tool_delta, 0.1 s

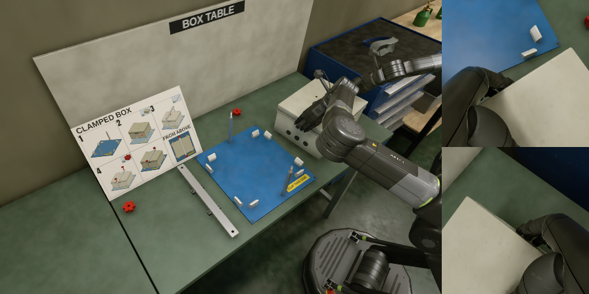R 538 785 1024, -81 58 -13, 25 53 81, 96, tips 15 -10 124, 21 107 124, 4 106 125, -12 105 122, -28 103 103. L 367 784 877, 16 74 65, 75 -52 41, 96, tips 15 12 123, 21 -108 123, 4 -109 125, -12 -107 122, -28 -104 102. Base. Camera 943, 1 75 66, 100 -1 0

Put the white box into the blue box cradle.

R507484502504500497490t500500500i501477505m502487501r500499500l500500500 L503518498497500502495t500500500i502513503m501506501r500501501l500500500 B500500500
